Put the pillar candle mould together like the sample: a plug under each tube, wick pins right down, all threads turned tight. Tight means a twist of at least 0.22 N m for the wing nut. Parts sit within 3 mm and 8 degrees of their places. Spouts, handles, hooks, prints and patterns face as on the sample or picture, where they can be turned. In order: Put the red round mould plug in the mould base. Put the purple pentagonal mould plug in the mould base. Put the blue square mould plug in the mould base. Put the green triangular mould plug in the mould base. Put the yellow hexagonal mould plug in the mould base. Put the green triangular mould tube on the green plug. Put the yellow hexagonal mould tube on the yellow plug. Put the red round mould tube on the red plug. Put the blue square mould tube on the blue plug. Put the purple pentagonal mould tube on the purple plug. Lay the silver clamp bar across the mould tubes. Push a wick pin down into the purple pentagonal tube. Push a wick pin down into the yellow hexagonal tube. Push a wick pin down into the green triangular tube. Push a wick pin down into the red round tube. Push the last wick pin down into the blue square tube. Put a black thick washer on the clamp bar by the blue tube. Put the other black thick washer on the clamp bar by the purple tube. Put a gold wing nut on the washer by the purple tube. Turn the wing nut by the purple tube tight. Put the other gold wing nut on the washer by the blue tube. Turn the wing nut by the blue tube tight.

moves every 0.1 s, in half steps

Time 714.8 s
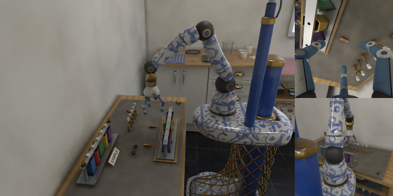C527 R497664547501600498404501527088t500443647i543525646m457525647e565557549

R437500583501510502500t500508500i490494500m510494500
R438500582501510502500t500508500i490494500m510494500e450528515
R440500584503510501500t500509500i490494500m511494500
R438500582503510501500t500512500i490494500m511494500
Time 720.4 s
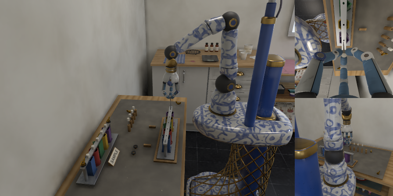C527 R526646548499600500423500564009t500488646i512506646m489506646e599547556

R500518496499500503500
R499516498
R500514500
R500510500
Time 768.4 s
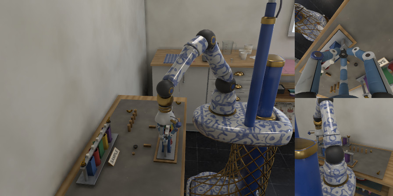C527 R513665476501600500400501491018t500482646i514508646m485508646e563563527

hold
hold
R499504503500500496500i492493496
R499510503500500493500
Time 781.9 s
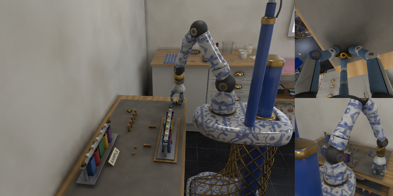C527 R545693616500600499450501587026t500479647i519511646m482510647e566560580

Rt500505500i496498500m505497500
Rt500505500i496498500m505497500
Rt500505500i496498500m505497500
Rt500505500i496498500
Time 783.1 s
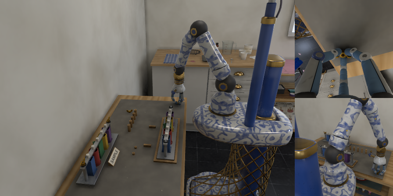C527 R545693616500600499450501587012t500485646i510505647m486507647e566560580

R499478498i488495493
R498454494500498500500i489495494
R492436477500494500500
R485428455500492500500
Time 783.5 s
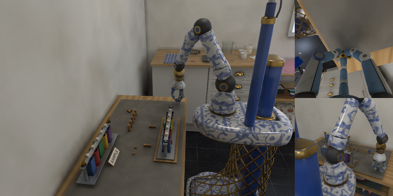C527 R545686616500600499449500586011t500486646i509504646m486507647e571556575

R477438431500486500500i489496494
R472452416500482500500
R470462408499482498500
R469464406499482498500
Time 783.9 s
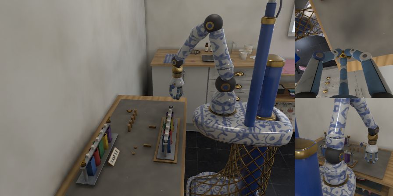C527 R539673598500600500439500579011t500486646i509504646m486507647e582550563

R470466405497482499500
R470464405498480501500
R469464406498480501500
R470466408497482499500
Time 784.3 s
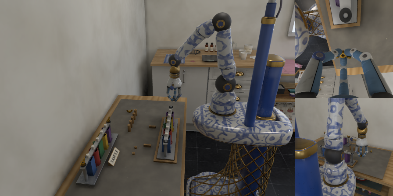C527 R533666578500600500428500570011t500486646i509504646m486507647e590548558

R471466410497482499500
R472472416498482501500
R478492440498488501500
R487512465497494499500
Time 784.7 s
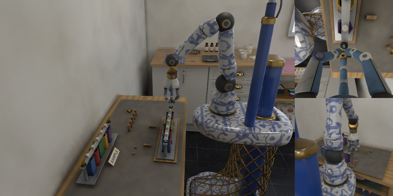C527 R528661561500600500421500561011t500486646i509504646m486507647e592548556

R494514487
hold
Ri490497495
hold
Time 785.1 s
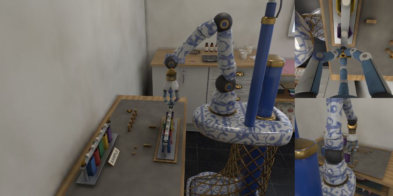C527 R527663559500600499420501560011t500486646i509504646m486507647e590548555

hold
R498504501504498500500
R498508501506496498500
R497510499505496497500
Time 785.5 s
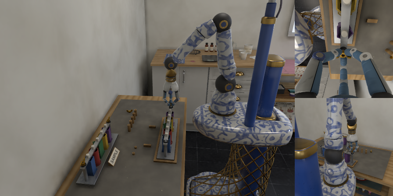C527 R527664560501600502419500559011t500486646i509505646m486507647e589549555

R498508501503498498500
R500508500
R500510500500508500500
R498506501501546502500
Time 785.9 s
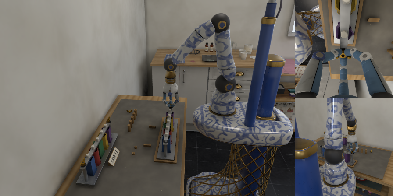C527 R527665560502600503422500563011t500486646i509504646m486507647e587549555

R498502501502586503500
R498502501500606504500
R498502501500606504500
R498502501500568504500
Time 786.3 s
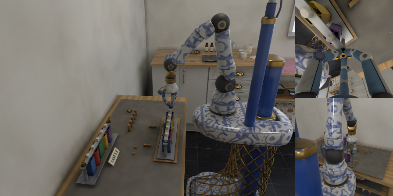C527 R527666560502600503482497598010t500487646i510504646m487508647e587549555

R498502501501526502500
Ri489498496m513491493
hold
Rt500505498i492499497m510494495
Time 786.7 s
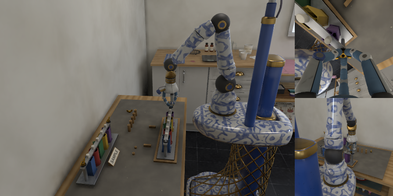C527 R527665560502600503487497599010t500487646i510504647m486508647e587549555

Rt500502499i497499498m504498498
Rt500499500i501500500m500501500
Rt500499500m499501500
Rt500498500i502501500m499501500
Rt500498500i502502500m499501500
Rt500494500i507505500m496503500
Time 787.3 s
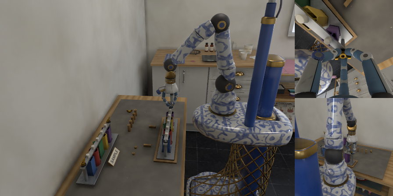C527 R526666560502600503487497599015t500484646i512505646m484510647e586549555

Rt500489500i512508500m491505499
Rm493504499
hold
hold
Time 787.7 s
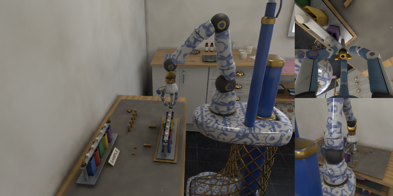C527 R526666560502600503487497599037t500473646i522512646m477514646e586549555

Ri501501500
R498498501t500497500i503502500m497501500
R486492516497500502500
R474488531492502503500i502502500
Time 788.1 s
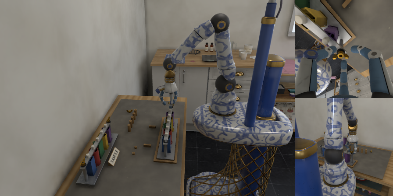C527 R524665562501600502487499599043t500471646i525514646m474515646e586549555

R474492541494506502500
R483498544498510501500
R504500543500510500500
R523500540501512502500
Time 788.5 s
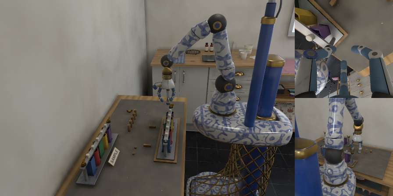C527 R523664571500600499494501600045t500469646i526515646m474515646e584550557

R541500524501512502500
R549500507500512500500t500502500
R545500485500512500500
R536500467500512500500t500501501
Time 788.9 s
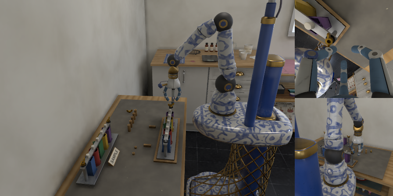C527 R532664571499600499503501600043t500472646i526515646m474515646e591548557

R517500456500510500500t500499501
R497500454499510498500t500497501
R474502462499512498500t500496501
R460502478500512500500t500495501
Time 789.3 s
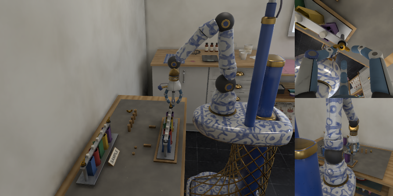C527 R530664563500600499512501599043t500472646i526515646m474515646e592548556

R456500502500512500500
R462500522500512500500
R479500537500512500500
R496500545500512500500
